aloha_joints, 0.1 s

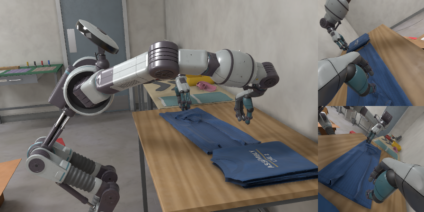R joints 161 48 -144 70 159 -78 -100, 790 -416 128, 0 0 -100, -13 99 0, 28, tips 22 33 153, 29 82 154, 6 82 154. L joints 113 39 -68 120 90 -70 -4, 600 -38 103, -1 0 -100, -14 99 0, 28, tips 21 -35 153, 30 -82 154, 6 -83 155. Torso joints 271. Base. Camera 153 -1670 608, 18 94 -28, 98 -20 -5
[1.972, 0.678, -1.184, 2.088, 1.570, -1.223, -0.065, 0.23, 0.021, -0.035, 0.153, 0.030, -0.082, 0.154, 0.006, -0.083, 0.155, 2.813, 0.836, -2.507, 1.221, 2.779, -1.367, -1.743, 0.24, 0.022, 0.033, 0.153, 0.029, 0.082, 0.154, 0.006, 0.082, 0.154, 0.271, 0.000, 0.000, 0.000]

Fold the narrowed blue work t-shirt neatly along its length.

[1.984, 0.610, -1.204, 2.063, 1.535, -1.220, -0.021, 0.23, 0.021, -0.034, 0.153, 0.030, -0.082, 0.154, 0.006, -0.082, 0.155, 2.781, 0.848, -2.460, 1.211, 2.747, -1.372, -1.729, 0.24, 0.022, 0.033, 0.153, 0.029, 0.082, 0.154, 0.006, 0.082, 0.154, 0.271, 0.000, 0.000, 0.000]
